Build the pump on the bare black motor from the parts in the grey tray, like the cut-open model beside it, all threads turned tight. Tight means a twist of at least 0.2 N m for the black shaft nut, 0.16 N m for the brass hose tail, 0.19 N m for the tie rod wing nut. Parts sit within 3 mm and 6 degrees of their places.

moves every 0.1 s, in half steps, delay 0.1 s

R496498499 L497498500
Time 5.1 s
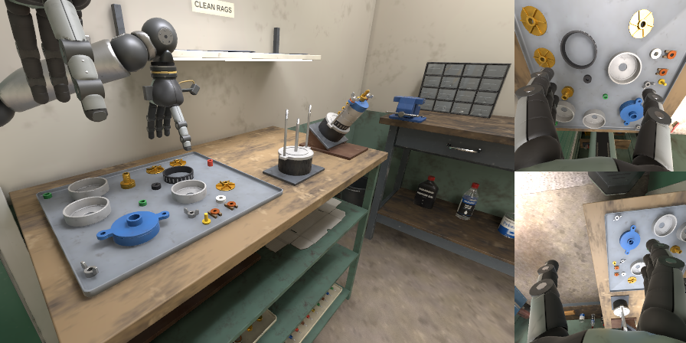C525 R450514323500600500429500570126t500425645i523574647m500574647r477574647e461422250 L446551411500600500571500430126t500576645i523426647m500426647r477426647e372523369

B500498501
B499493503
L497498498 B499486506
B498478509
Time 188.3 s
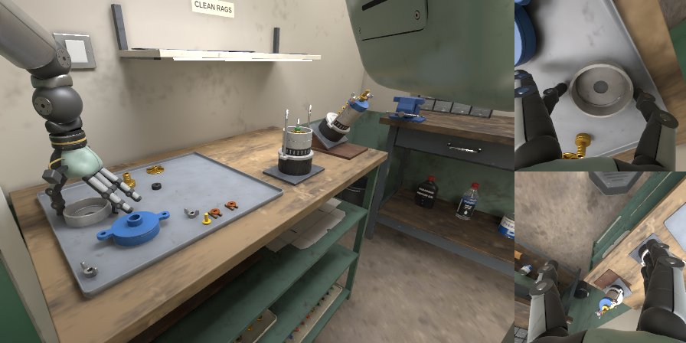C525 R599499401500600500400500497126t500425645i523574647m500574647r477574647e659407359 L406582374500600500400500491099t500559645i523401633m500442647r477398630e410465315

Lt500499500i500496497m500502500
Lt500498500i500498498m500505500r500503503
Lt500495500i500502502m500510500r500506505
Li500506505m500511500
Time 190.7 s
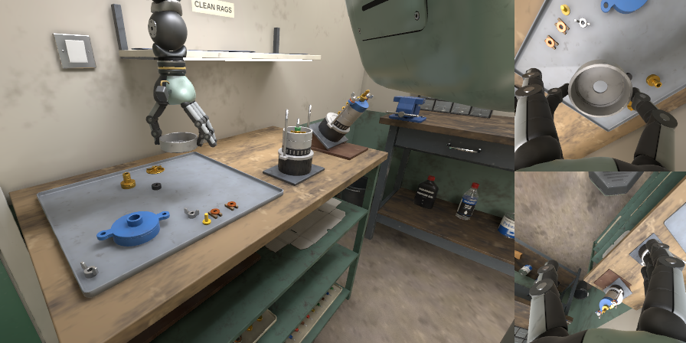C525 R599499401500600500400500497126t500425645i523574647m500574647r477574647e659407359 L457547401500600500400500506084t500552645i523412641m500450647r477421645e418454341

L598448552500508500500e562446582
L597450550500508500500e570448578
L598450552500508500500e576448573
L595450552500508500500e580456568
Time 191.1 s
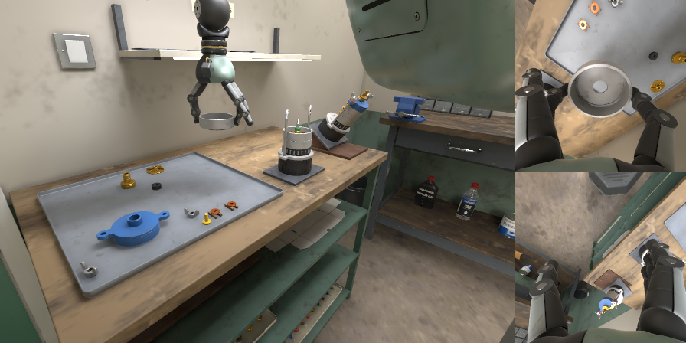C525 R599499401500600500400500497126t500425645i523574647m500574647r477574647e659407359 L479536413500600500401500513084t500551645i523412641m500450647r477422645e431442359

L598454552501508498500e583466563
L601460554501508498500e592464560
L601472554500508500500e602468557
L605478556501508498500e608484556
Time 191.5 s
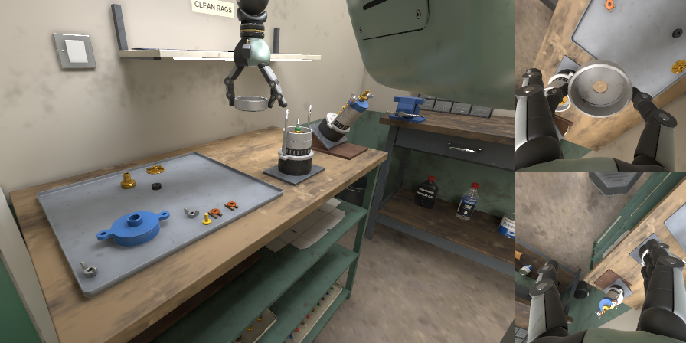C525 R599499401500600500400500497126t500425645i523574647m500574647r477574647e659407359 L500527425500600499402500519084t500552645i523412641m500450647r477422645e450433372

L606488557501506498500e611498551
L603498555502506501500
L598508552502506501500
L587524543501506498500
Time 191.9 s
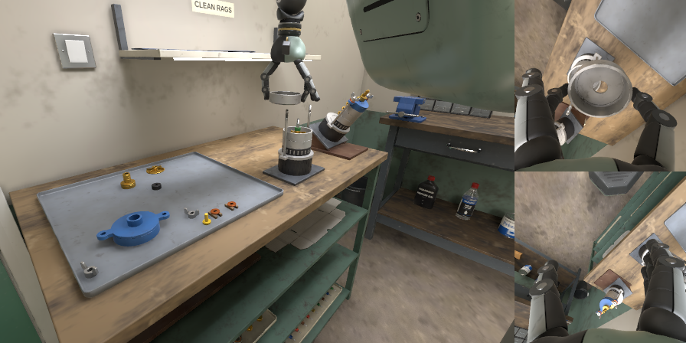C525 R599499401500600500400500497126t500425645i523574647m500574647r477574647e659407358 L524526438499600499403500524084t500552645i523412641m500450647r477422645e474431383

L550550526
L515570506
L497570498
L492558497
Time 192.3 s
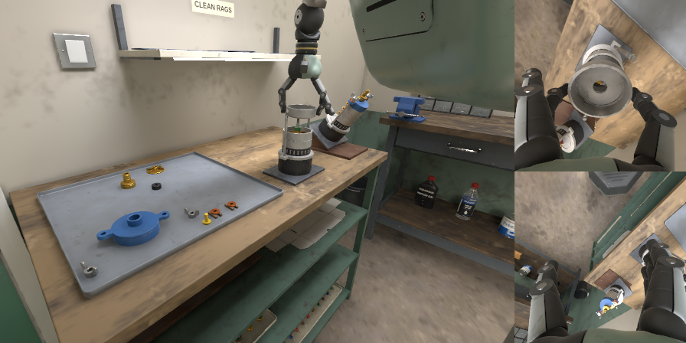C525 R600499401500600500400500497126t500425645i523574647m500574647r477574647e659407358 L534538443500600499403500526084t500552645i523412641m500450647r477422645e488440388

L495534497
hold
hold
L500496497
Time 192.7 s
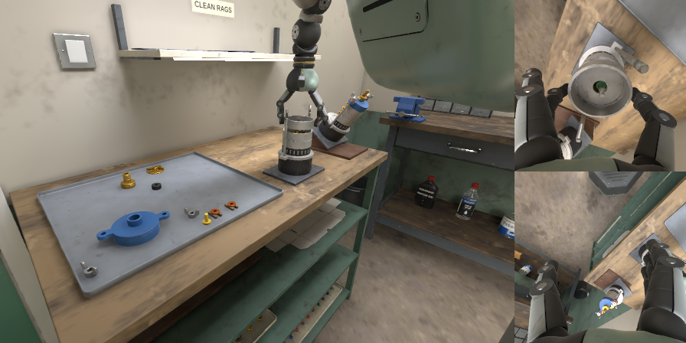C525 R599499401500600500400500497126t500425645i523574647m500574647r477574647e659407358 L533544443500600500403500526084t500552645i523412641m500450647r477422645e488445389

hold
hold
L497498498
L495498497
hold
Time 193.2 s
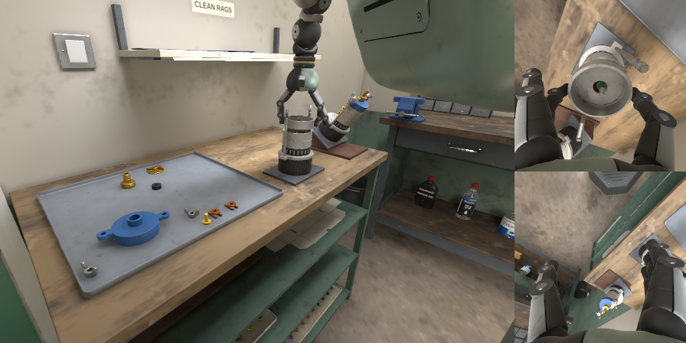C525 R599499401500600500400500497126t500425645i523574647m500574647r477574647e659407358 L533544443500600500403500526084t500552645i523412641m500450647r477422645e488445389

hold
L498504496
L497510498
L497512498
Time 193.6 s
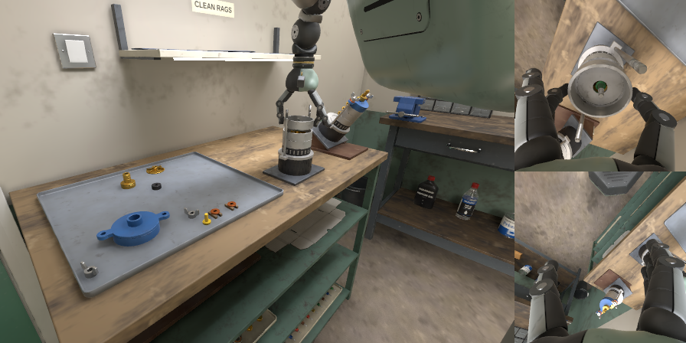C525 R599499401500600500400500497126t500425645i523574647m500574647r477574647e659407358 L533545443500600500403500526084t500552645i523412641m500450647r477422645e487445389

L500510497
hold
hold
hold
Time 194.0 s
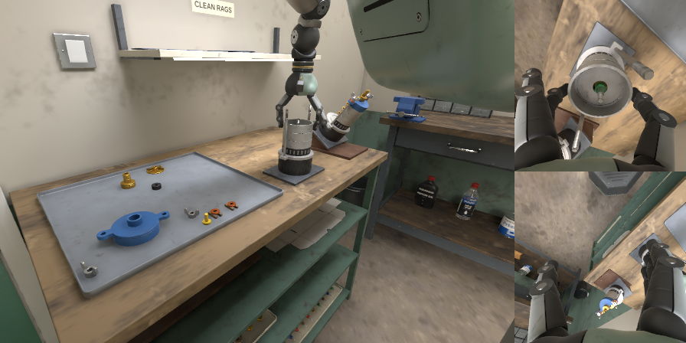C525 R599499401500600500400500497126t500425645i523574647m500574647r477574647e659407358 L533547443500600500403500526084t500552645i523412641m500450647r477422645e488447390

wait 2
L498500496t500495500m500507500
L498502496t500501500m500500501
Lm500499500
Lt500501500
Lt500501500m500499500
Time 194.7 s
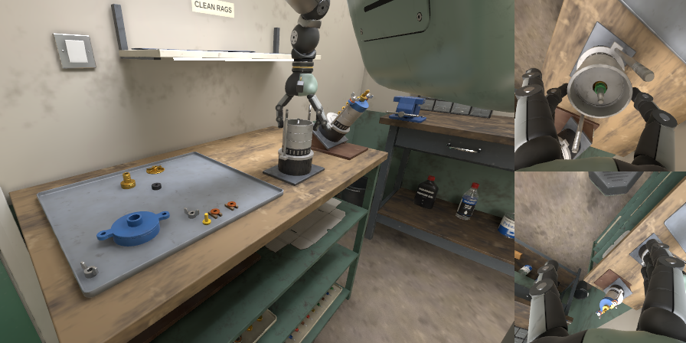C525 R599499401500600500400500497126t500425645i523574647m500574647r477574647e659407358 L533548442500600500403500526087t500553645i523412641m500448647r477422645e487447390

L498498499t500502500
L498494499t500502501m500498500
L500486497m500499500
L500470497t500500501
L500462497t500502500i500493495m500496500r500488494
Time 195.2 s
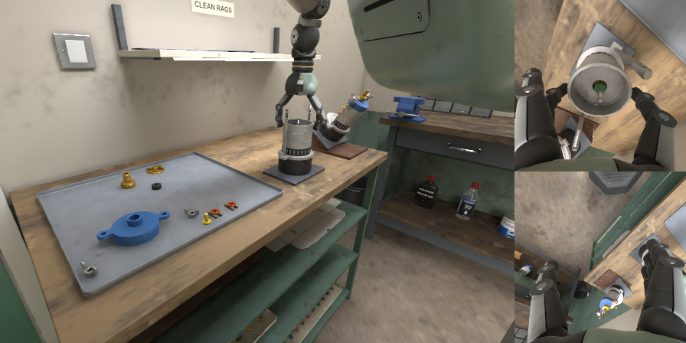C525 R599499401500600500400500497126t500425645i523574647m500574647r477574647e659407358 L533547443500600500403500526091t500555646i523412641m500447647r477422645e487446390

L498472496t500504500i500492494m500495500r500486492
L498490496t500504499i500492494r500486492
Li500492494r500488491
Lt500502499i500492494r500488491
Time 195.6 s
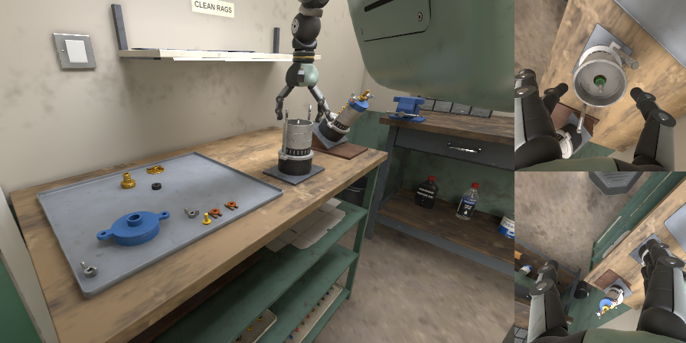C525 R599499401500600500400500497126t500425645i523574647m500574647r477574647e659407358 L533541442500600500403500526097t500557646i523406636m500443647r477410639e487443389

hold
L500496497t500503500r500494495
L500480497t500499500i500498498m500504500
L495458497t500495500m500507499
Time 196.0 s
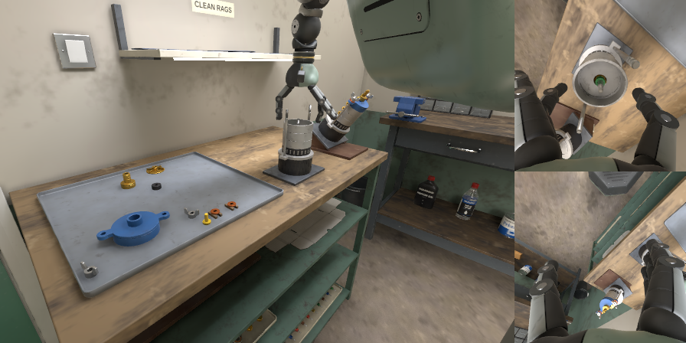C525 R599499401500600500400500497126t500425645i523574647m500574647r477574647e659407358 L533541443500600500403500526100t500560645i523399631m500442647r477399630e487443389

L481432496t500491500m500510500r500499499
L462422495t500489500m500511500
L424446493503500500500t500491500m500511500
L389482488506500499500t500493500m500511500
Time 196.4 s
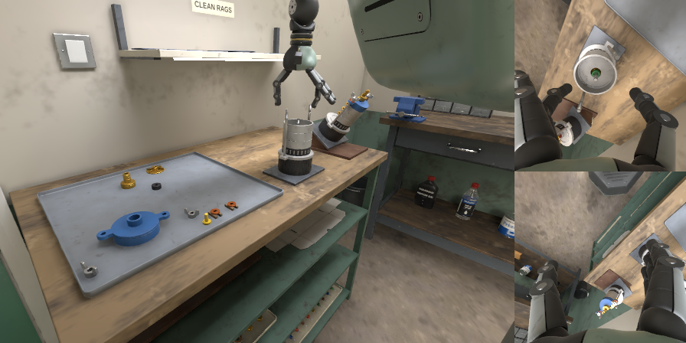C525 R599499401500600500400500497126t500425645i523574647m500574647r477574647e659407358 L529529443500600500403500526085t500554645i523400631m500451647r477398629e483436386

L371502486507500497500t500494500m500511500e398492465
L373512479507500497500t500493500m500512500
L388532465507500497500t500492500m500512500
L406554449507502497500t500492500m500512500
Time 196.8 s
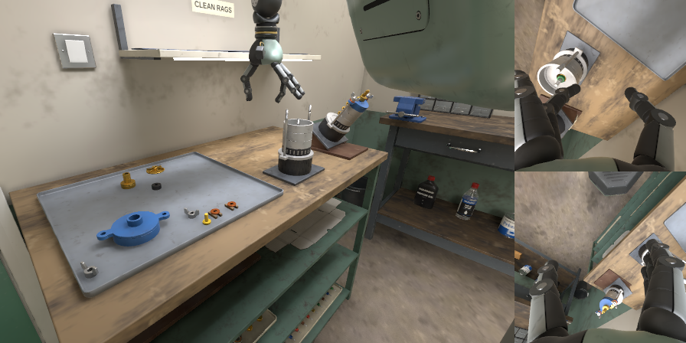C525 R599499401500600500400500497126t500425645i523574647m500574647r477574647e659407358 L503528440502600505403500526065t500547645i523400631m500464647r477398629e461433379

L428574435508502499500t500491500m500512500
L443584431508500499500t500490500m500506500e429538455
L447590429508500499500t500488500m500505500e431548452
L447586433508500499500t500488500e431572449
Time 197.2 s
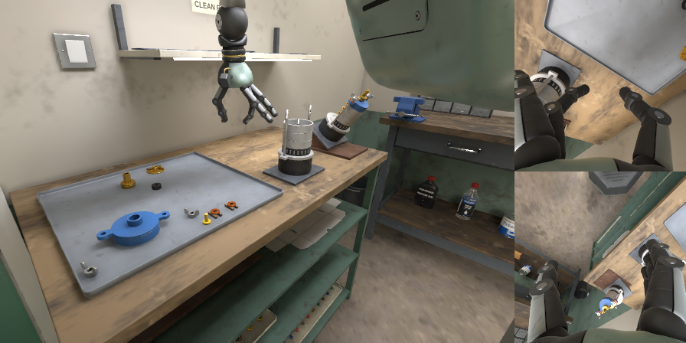C525 R599499401500600500400500497126t500425645i523574647m500574647r477574647e659407358 L486543428504599511404501527043t500537645i523400631m500477647r477398629e440441368

L431586442508502499500t500488500e427584434
L415578458509502497500t500497499i500498498m500506498r500501501
L402564480509500497500t500499500m500501500r500499500
L391546502509500497500t500497500e460540438
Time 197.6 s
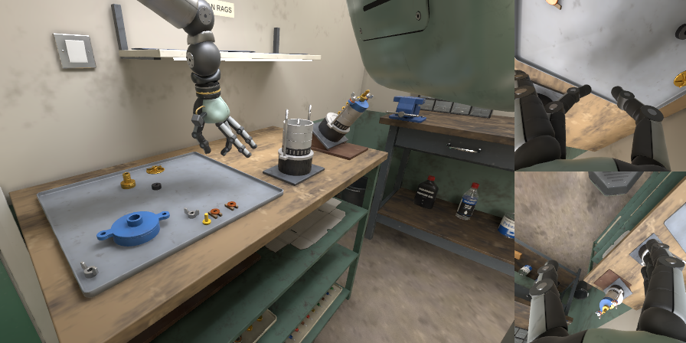C525 R599499401500600500400500497126t500425645i523574647m500574647r477574647e659407358 L471562417505598517404500527029t500526645i523400631m500480647r477398629e425456354

L386532520509502497500t500496499m500502499r500501500
L385522532509502497500t500493498i500500499m500508497r500503503
L386516540510500500500t500498500i500496496m500499500r500498498
L387514543507500500500i500496496
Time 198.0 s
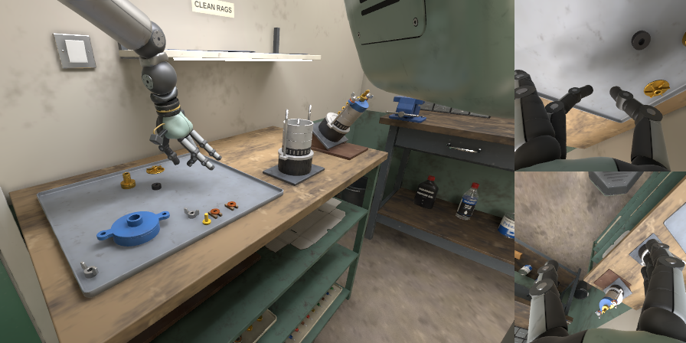C525 R599498401500600500400500497126t500425645i523574647m500574647r477574647e659408358 L446570421508597524404501528023t500523644i523401632m500483645r477400632e418463343

L401506551506500499500i500498498r500497497e515504530
L414504557i500498498m500497501r500497497
L441506549
L467510530502500501500i500495495
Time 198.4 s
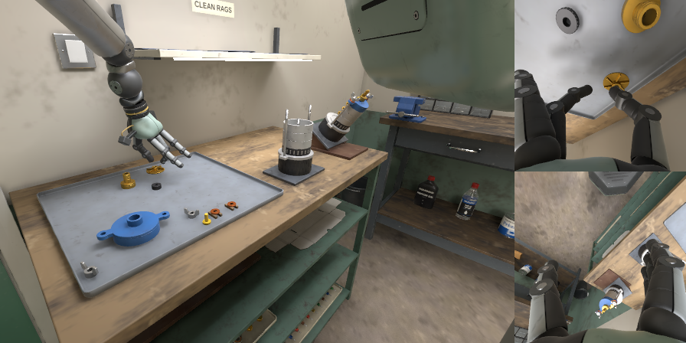C525 R599498401500600500400500497126t500425645i523574647m500574647r477574647e659407359 L423573432509596527404501528025t500523645i523403634m500480646r477400631e421465347

L485504514
hold
hold
hold
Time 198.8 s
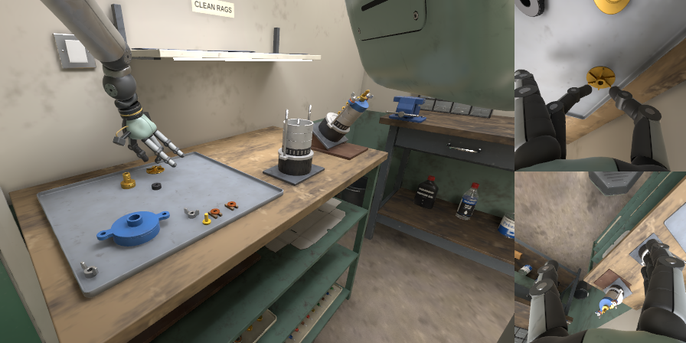C525 R599499401500600500400500497126t500425645i523574647m500574647r477574647e659407358 L418575437509596528404501529025t500523645i523402633m500480647r477399631e424467352

hold
hold
L504498501
L506496499
